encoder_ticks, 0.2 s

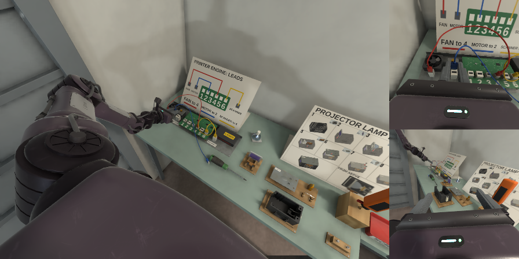R joints -1 76 -58 81 39 64 -130, 396 -342 176, 49 87 -7, 84 -45 31, 110. L joints 53 69 -122 66 39 -5 -76, 540 555 90, 90 5 -44, 5 -100 0, 17. Torso joints 855. Base. Head 40 52. Camera 112 49 759, 47 39 -79, 64 -77 0
2032,2915,1392,2966,2487,2774,569,110,2656,2831,664,2796,2490,1990,1180,17,855,0,0,2048,2500,2640

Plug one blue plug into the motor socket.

2031,2916,1393,2967,2488,2775,570,110,2628,2793,674,2749,2508,1978,1198,0,855,0,0,2048,2500,2640
